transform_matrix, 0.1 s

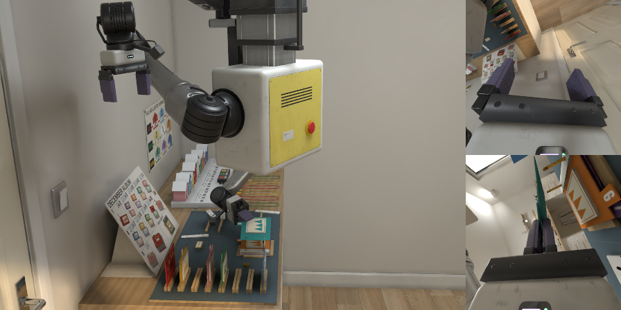R 258 -214 105, -94 27 -21, 15 -23 -96, 5. L 140 391 671, -3 -1 -100, -1 100 -1, 94. Base. Camera -829 1178 855, 61 -74 -27, -78 -63 -3
right matrix: 0.306 0.149 -0.940 0.258 0.935 -0.234 0.268 -0.214 -0.180 -0.961 -0.211 0.105; gripper: 0.005
left matrix: -1.000 -0.008 -0.029 0.140 -0.008 1.000 -0.015 0.391 0.029 -0.014 -0.999 0.671; gripper: 0.094
base: 0.000 0.000 0.000

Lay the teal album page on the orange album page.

right matrix: 0.307 0.149 -0.940 0.259 0.935 -0.233 0.268 -0.213 -0.179 -0.961 -0.211 0.103; gripper: 0.000
left matrix: -1.000 -0.008 -0.029 0.140 -0.008 1.000 -0.015 0.391 0.029 -0.015 -0.999 0.671
